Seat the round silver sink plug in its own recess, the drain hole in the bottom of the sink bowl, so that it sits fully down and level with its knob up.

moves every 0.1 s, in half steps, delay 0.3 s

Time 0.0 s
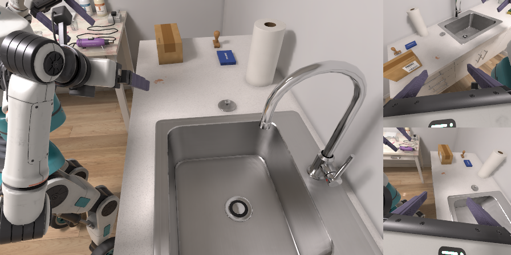C545 R454592382516567573598497481128e420613306 L399599475571566475465502406128e311605529

hold
R510508508498504502500
R523518521497508507496
R544530539494516512500
R559542552491522516481
R570550562492528518500e539454499
R577554569491532516486e552452503
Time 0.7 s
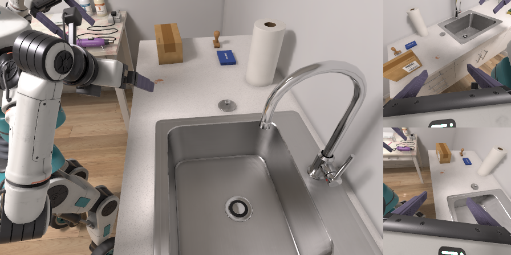C545 R460595386517569570597501475124e421610305 L399599475571566475465503406128e311605529

R580556572492534510500e560444511
R582556572493534506485e566448518
R583554569494536501500e572454527
R585554569495540497490
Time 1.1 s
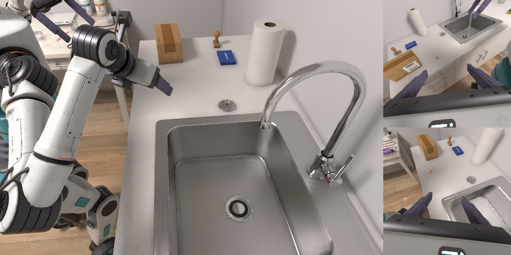C545 R476607401523577560588510454095e432599306 L399599475571566475465503406128e311605529

R587554566498542490500
R588554562501544485500
R587554556502544483500
R585554550504542481500
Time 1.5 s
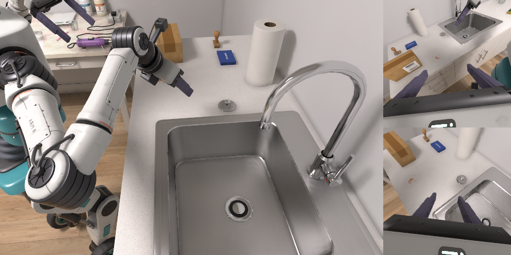C545 R492618414536579550574508433070e445591311 L399599475571566475465503406128e311605529

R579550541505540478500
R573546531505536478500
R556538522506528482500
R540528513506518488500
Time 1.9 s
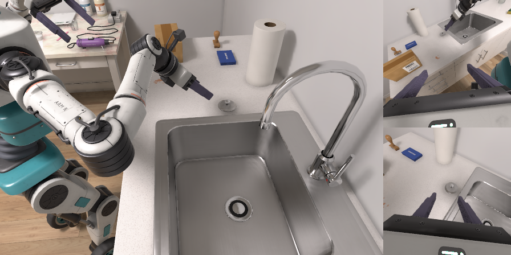C545 R510630425558573535551502414070e461586325 L399599475571566475465503406128e311605529

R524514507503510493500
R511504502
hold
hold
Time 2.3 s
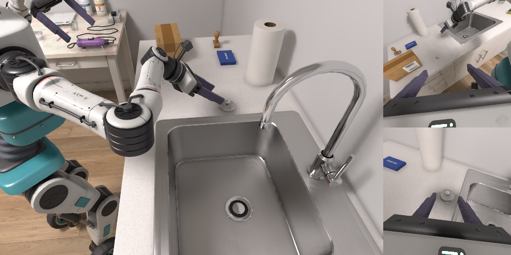C545 R521637429571565526534500406070e470586336 L399599475571566475465503406128e311605529

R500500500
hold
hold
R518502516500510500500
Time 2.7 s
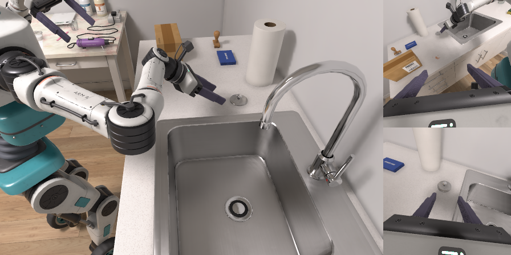C545 R521638429572564525533500406070e470587338 L399599475571566475465502406128e311605529

R540506532500520500500e536500568
R555508545500528500500e542496593
R558506546500532500500
R546504539500526500500
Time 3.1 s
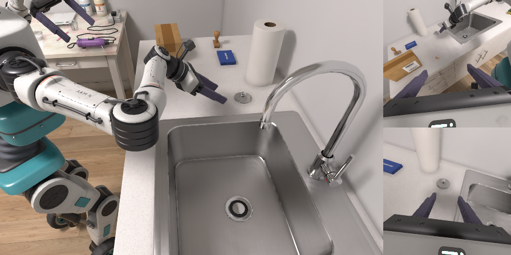C545 R524638432573564522529500404070e472587340 L399599475571566475465503406128e311605529

R531504528500518498500
R515502513
hold
R500498500502500500500
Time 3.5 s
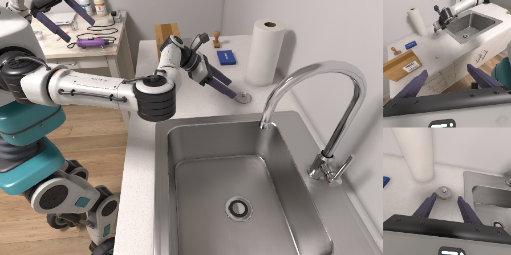C545 R535639441576565507509500400070e479587360 L399599475571566475465502406128e311605529

R500500500
hold
hold
hold
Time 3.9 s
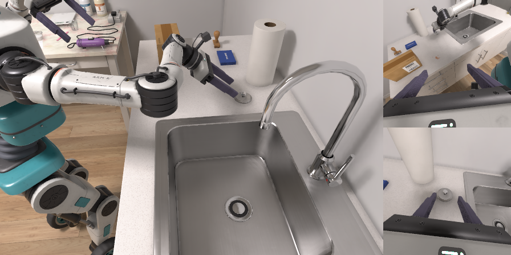C545 R536639442576564505506500400070e480587364 L399599475571566475465503406128e311605529

R520508508500500500493
R538518516500500500476
R547528516
R543528511500500500466
R534524505
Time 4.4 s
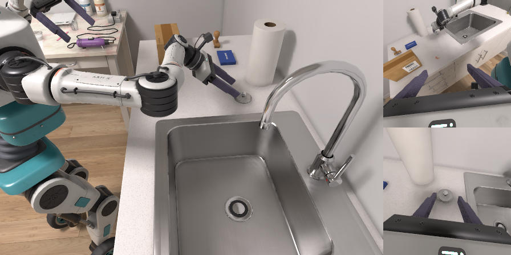C545 R539641443576564505506500400070e480587365 L399599475571566475465502406128e311605529

R523518501
R513510501
hold
hold
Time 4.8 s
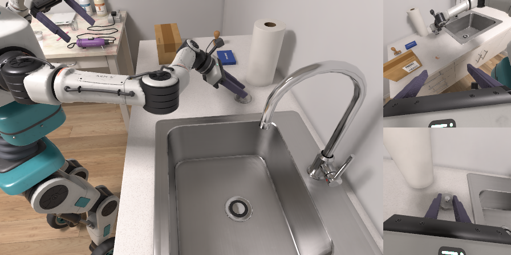C545 R547646445576564505506500400036e480589369 L399599475571566475465502406128e311605529

R500500500500500500464
hold
hold
hold
hold
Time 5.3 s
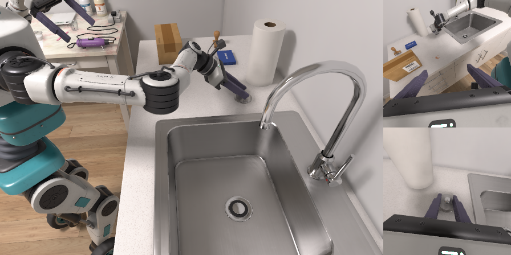C545 R549647445576564505506500400036e481590369 L399599475571566475465502406128e311605529

hold
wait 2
R498482490
R497462476500504500500
R492452446500514500500
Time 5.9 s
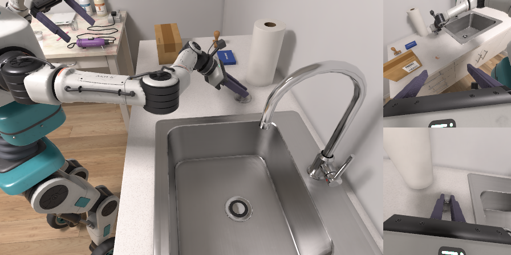C545 R549647445576564505506500400019e481590370 L399599475571566475465502406128e311605529

R489456416500526500500
R487468396500532500500
R484482387500532500500e490488447
R482496383498532500500
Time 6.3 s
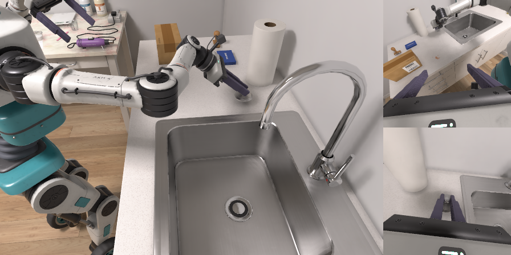C545 R547640436577564500500500400019e480588365 L399599475571566475465502406128e311605529

R480508384498532500500
R480520386500530500500
R483526387500530500500
R481536391498528500500
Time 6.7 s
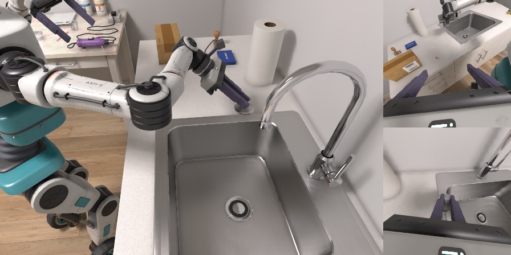C545 R543637409574564480473500404019e476586350 L399599475571566475465502406128e311605529

R480544396498526500500
R482552402500524500500
R483560406500522500500
R484566413500520500500
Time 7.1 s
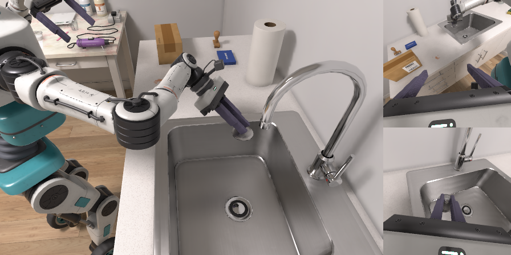C545 R539645386568564465454500411019e471587339 L399599475571566475465502406128e311605529

R486572421500518500500
R488580431500518500500
R490584439500518502500
R493586452500512502500
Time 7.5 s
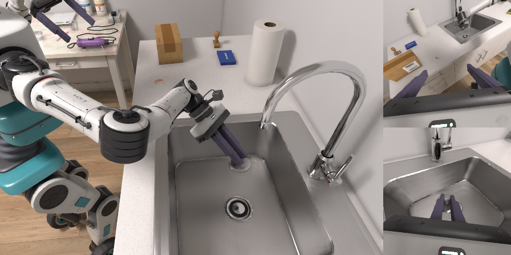C545 R536657368563564456442500418019e467588333 L399599475571566475465502406128e311605529

R498584464500506500500
R501570475500504500500
R501550487
R501526496
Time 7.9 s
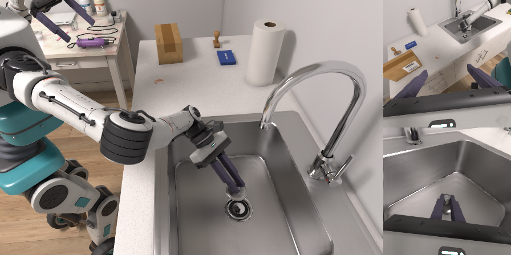C545 R534677355557564449433500425019e468591335 L399599475571566475465502406128e311605529

hold
hold
hold
hold
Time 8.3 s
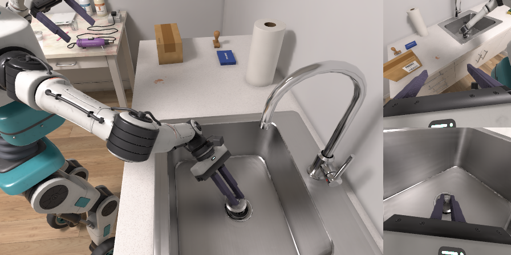C545 R534684353557564449433500426019e470592337 L399599475571566475465502406128e311605529

R509508494
R514516489
R512520489e506498509
R507520494
R504518499
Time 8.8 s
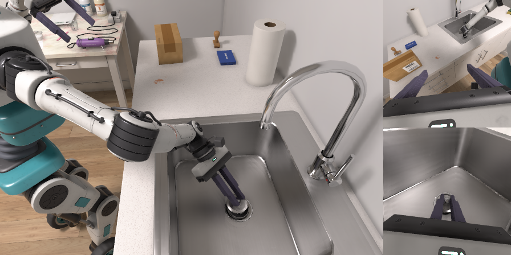C545 R536686352557564448433500426019e470593338 L399599475571566475465502406128e311605529

R502518498
R500518500
R498520500
R498522500
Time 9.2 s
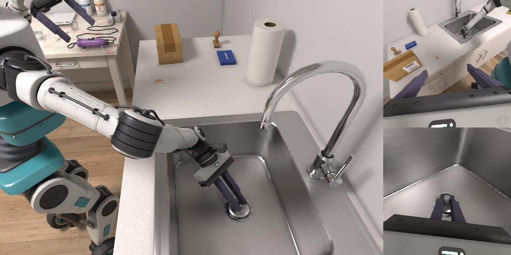C545 R537690351557564448433500426019e471593340 L399599475571566475465502406128e311605529

hold
hold
R498514500503498505511
R498506500503498505525
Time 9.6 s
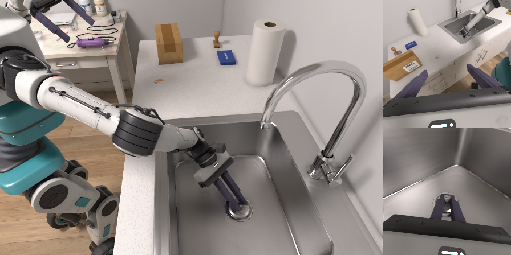C545 R537690351558562447432501426019e472594341 L399599475571566475465502406128e311605529

R498504500
hold
hold
R500496500500498500514
R495476505
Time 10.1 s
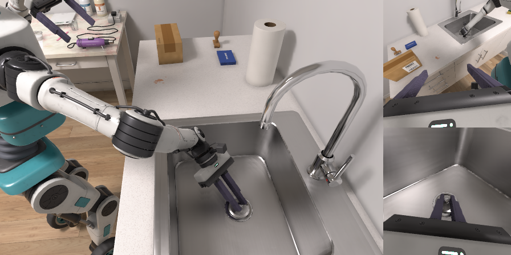C545 R537690351557564448433500426040e471594340 L399599475571566475465502406128e311605529

R490454510500500500508
R478432519
R467418528500500502508
R461412536
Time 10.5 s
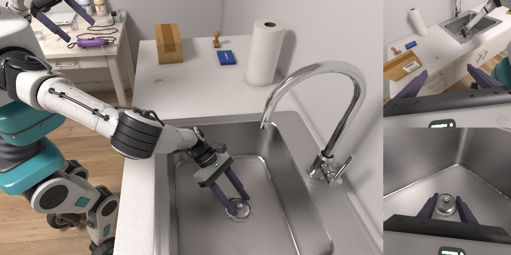C545 R536688352557564449433500425058e471593339 L399599475571566475465502406128e311605529

R456414541502502502500
R452420544502502502500
R452426542500500502500
R459440536500500502500
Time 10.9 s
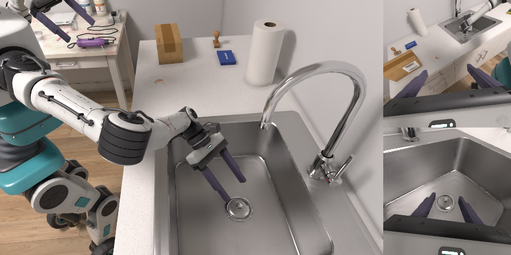C545 R529669359557565450434500425074e466588331 L399599475571566475465502406128e311605529

R471458525500502502500
R485480514
hold
hold
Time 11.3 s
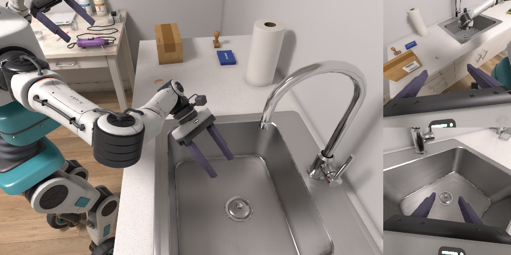C545 R519654367556567451434501425074e466587330 L399599475571566475465502406128e311605529

hold
hold
hold
hold
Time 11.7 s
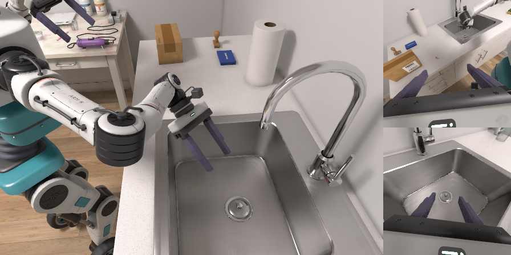C545 R518653368555567450433500426074e466587331 L399599475571566475465502406128e311605529

hold
hold
hold
hold
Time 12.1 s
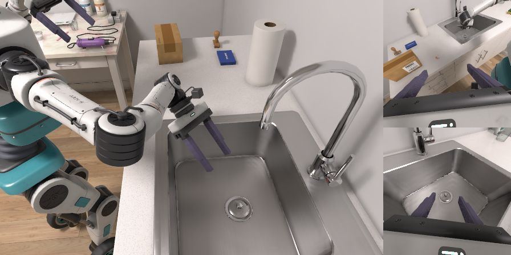C545 R518653368555567450433500426074e466587331 L399599475571566475465502406128e311605529

hold
hold
hold
hold
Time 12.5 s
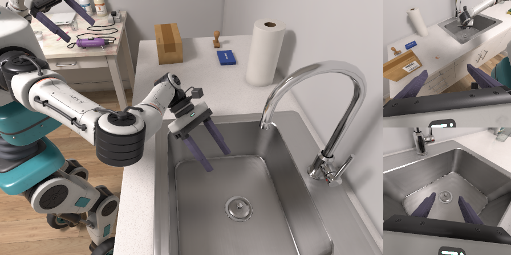C545 R518653368555567450433500426074e466587331 L399599475571566475465502406128e311605529

done
